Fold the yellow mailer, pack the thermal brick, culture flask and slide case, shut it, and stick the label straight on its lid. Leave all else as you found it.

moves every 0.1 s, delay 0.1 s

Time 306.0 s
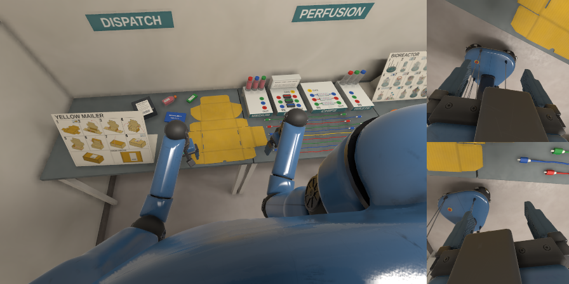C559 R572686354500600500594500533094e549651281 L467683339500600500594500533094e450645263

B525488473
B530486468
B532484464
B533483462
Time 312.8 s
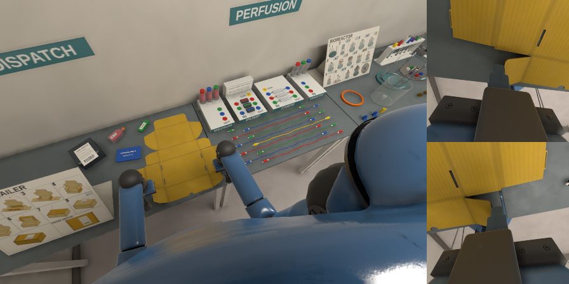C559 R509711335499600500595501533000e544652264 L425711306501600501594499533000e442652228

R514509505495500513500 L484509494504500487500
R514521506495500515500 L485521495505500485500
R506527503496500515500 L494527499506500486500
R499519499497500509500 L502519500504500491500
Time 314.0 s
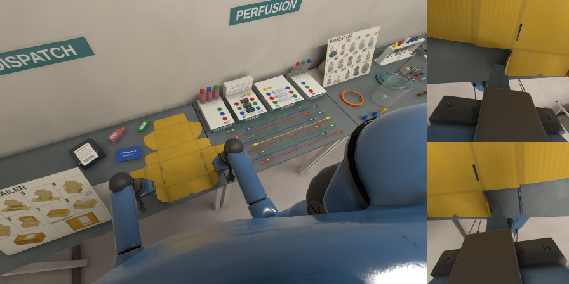C559 R502709333476597491591526532000e545652263 L433709309524597509591474532000e443652227

R468498488498500506500 L532498511502500494500
R470508489497500508500 L530508511502500492500
R473516490497500509500 L527515510503500491500
R479519493497500508500 L521519508503500492500
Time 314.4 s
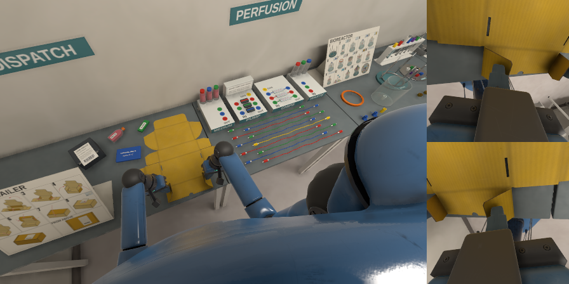C559 R488710328468594488589534531000e545652264 L447710314532594511589466531000e443652228

R487519495498500507500 L514520505503500493500
R493516497 L507516502
R497511498 L503510501
R498505499 L501505500
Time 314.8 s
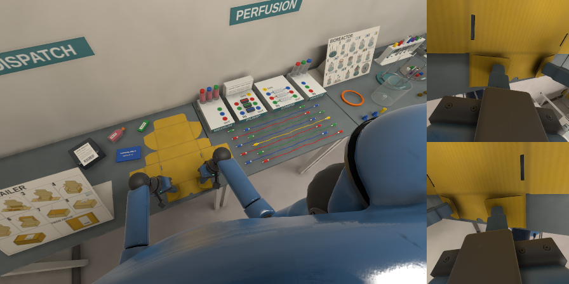C559 R483718326460591486586542530000e544652264 L452718315540591514585458530000e442652229

R500500500 L500500500
R503492501501500498500 L497491498499500503500
R507482503502500494500 L493482497498500506500
R513472505503500490500 L488472496496500510500
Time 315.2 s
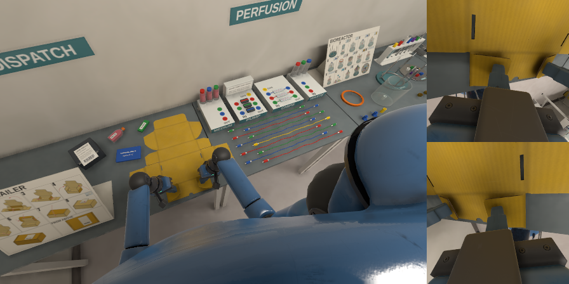C559 R484716326463592487587540531000e544652264 L451716315537592514587461530000e443652229

R517465506504500487500 L483466494495500513500
R518466506505500485500 L482466494495500515500
R516471506505500485500 L484470494495500514500
R509482504503500491500 L491482497496500509500
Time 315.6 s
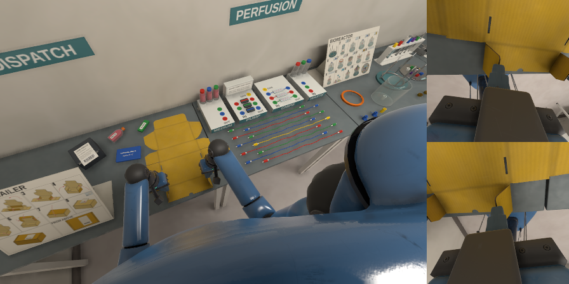C559 R491702329481598494593520532000e544652265 L444702313518598507593481532000e442652229

R503494501501500497500
L499500500
hold
hold
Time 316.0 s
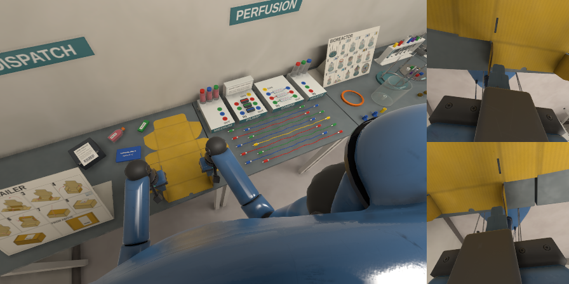C559 R492699329487599495594514533000e544652265 L442699312513599505593486533000e442652230

hold
R509499512501500499500 L486499503500500501500
R519498525501500497500 L470497507499500503500
R527498536501500495500 L456497511499500504500
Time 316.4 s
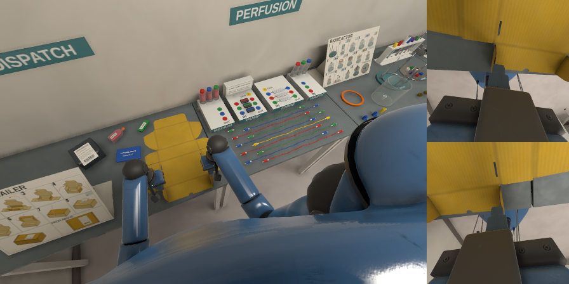C559 R495698333488599496594513533000e543652267 L438698313512599505594487533000e442652232

R532499543502500495500 L447499512498500505500
R535504545502500495500 L444504511498500505500
R536509543501500496500 L444509510499500504500
R537515540501500497500 L446515509499500503500
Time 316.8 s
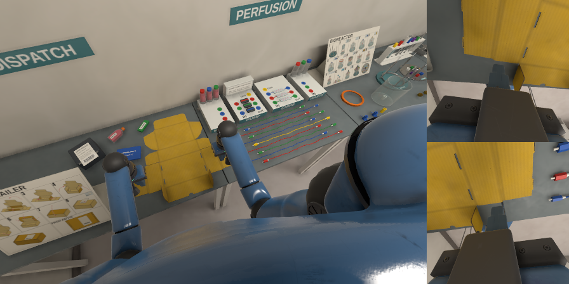C559 R509699351495600498594506533000e540651276 L416699318506600502594494533000e439651240

R536521537 L448520507499500503500
R531529533502500498500 L455529506
R525535527 L464535505500500502500
R514534515501500498500 L479534503
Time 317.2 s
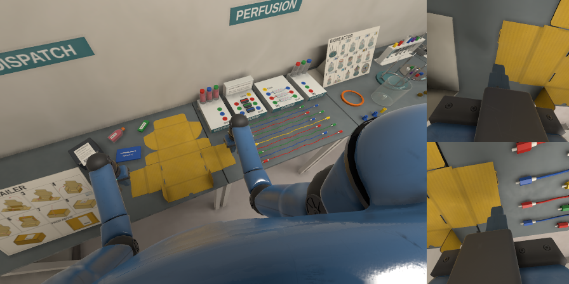C559 R524710366497600499594503533000e540649287 L394710321503600501594497533000e432649249

R505528505 L492528502
R500518500 L500519501
R497509499 L503509500
R495504498 L505503501
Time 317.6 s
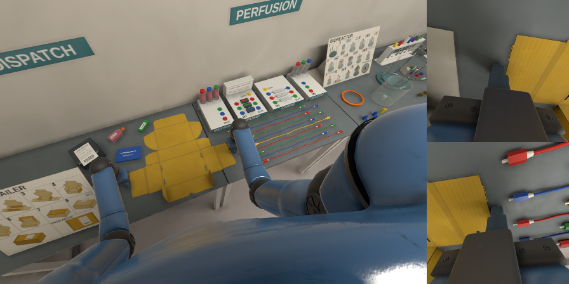C559 R526721369499600499594502533000e540648291 L391721322502600501594498533000e429648253

R494501498 L506501502
R495500498 L505500502
R496500499 L503500501
R496498498 L503498501
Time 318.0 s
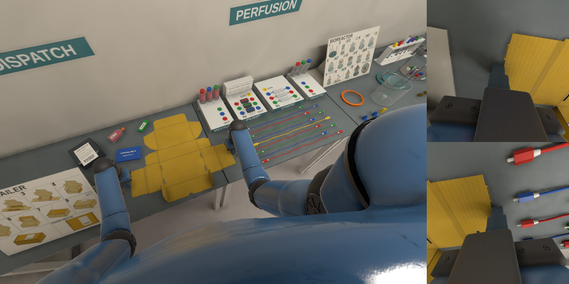C559 R525721368499600500594501533000e539648291 L393721322502600501594498533000e429648253

R497496498 L504496501
R496492498 L505492501
R495487498 L506487501
R493484497 L508483502
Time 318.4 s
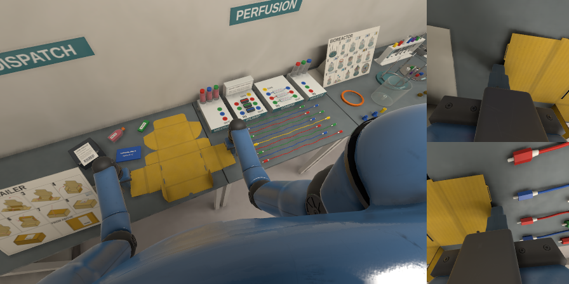C559 R524718368500600500594500533000e539648291 L393718322501600501594499533000e430648252

R491482496 L510482503
R487482495 L513482504
R485483494 L515483505
R482485493 L518486506
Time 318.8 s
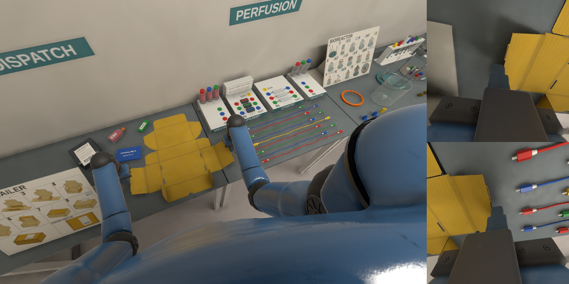C559 R521710367500600500595500533000e539648290 L396710324501600501594499533000e431648252

R482487493 L518487506
R488486499 L509486507
R494486508 L499485510
R483491522 L499491527
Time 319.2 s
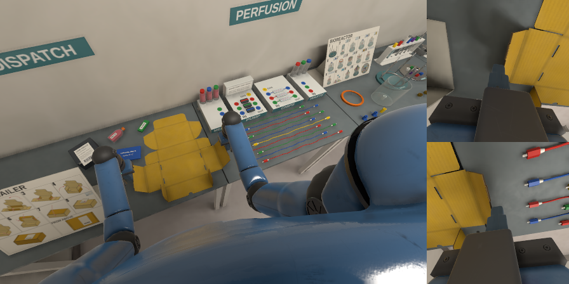C559 R516703367499600500594501533000e537648289 L400703326501600501594498533000e432648253

R469502533 L503502544
R464513536 L506513551
R467521533 L506521547
R476524522 L505524533
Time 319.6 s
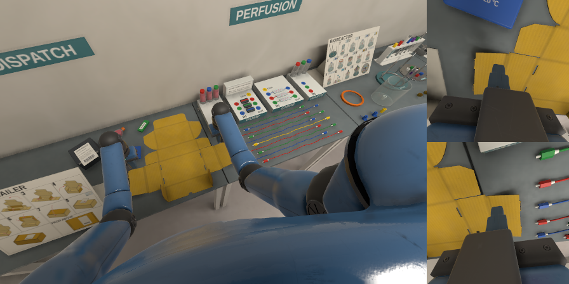C559 R503706380499600499594501533000e531643303 L402706344502600500594498533000e428643267

R486522511 L503522517
R495513503 L502513505
L501503500
hold
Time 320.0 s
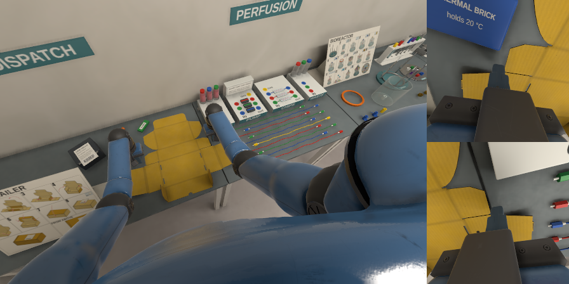C559 R498714385499600499594501533000e526636312 L403714351502600501594498533000e426637277

hold
R498513501 L500513502
R496523501500500501500 L501523504500501501500
R496519500 L502519503
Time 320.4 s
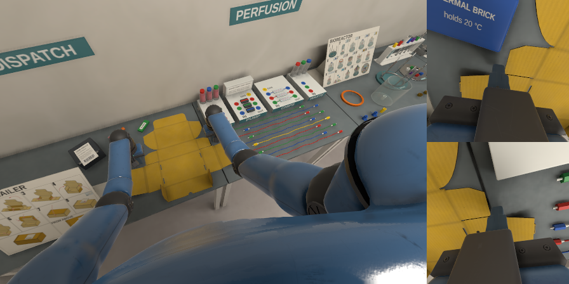C559 R497717385499600499594502533000e526636313 L403717352502600501594498533000e426636278

R496509500 L503510502500500500500
R496503498 L505504501
R495501497 L506500501
R495501497 L505500501
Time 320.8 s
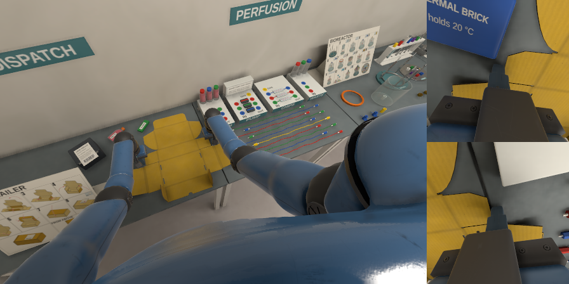C559 R496721385498600500594502533000e524634315 L405721353501600501595498532000e426634282

R496500498 L503500501
R496499498 L503498502
R496497498 L504496501
R496492498 L504492501
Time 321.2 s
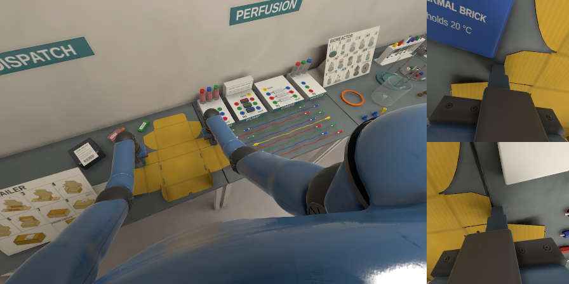C559 R495721384499600500594501533000e524634315 L405721353501600500595499533000e427634281

R495487498 L506488501
R493484497 L508484502
R491483496 L510483503
R488483495 L513483504
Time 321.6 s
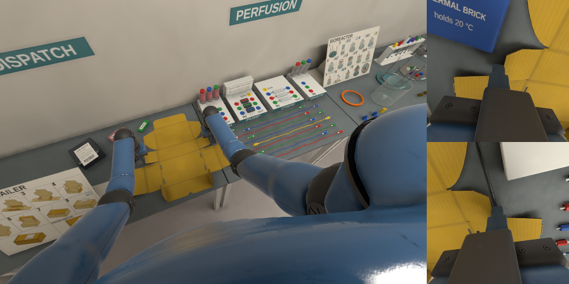C559 R494715384499600500594501533000e524636313 L406715354500600500594500533000e427635280

R488486496499500502500 L512486504501500498500
R501497500501499509500 L499497499506501494500
R515510505502499516500 L485510495512501489500
R515521505503499519500 L485521495514501487500
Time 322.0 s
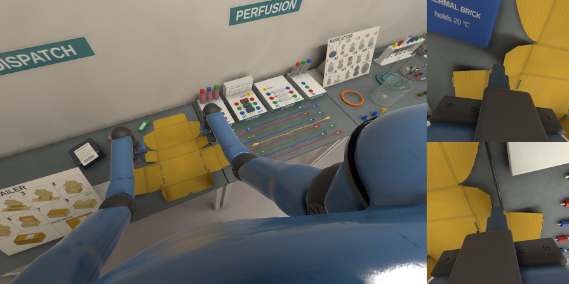C559 R493712384491600501594509534000e526637310 L407712354506600506594492532000e428637277

R506525503504499517500 L493526498513501488500
R498518499502499510500 L502518500508501493500
R493505498501500504500 L506504502
R491494498 L508494504501500500500
